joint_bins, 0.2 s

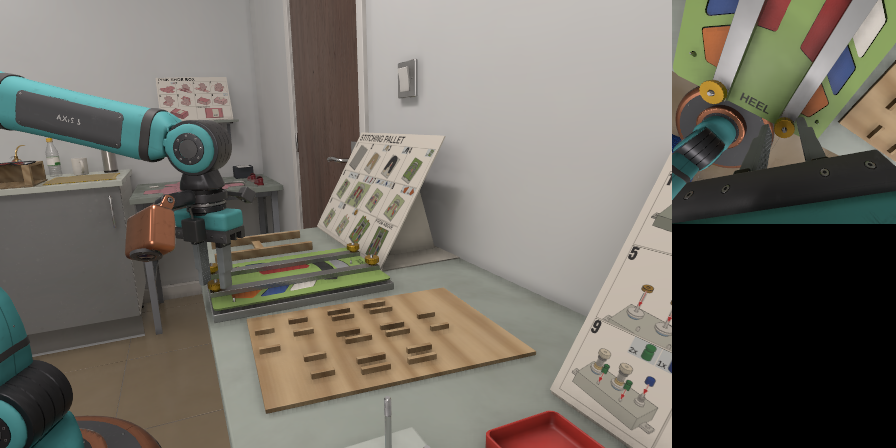R joints 43 -16 121 0 75 112, 370 -286 51, 0 0 -100, 43 -90 0, 36. Camera 112 -980 310, 58 78 -24, 79 -61 -4

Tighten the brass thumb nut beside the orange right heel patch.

128 127 123 128 134 128 94
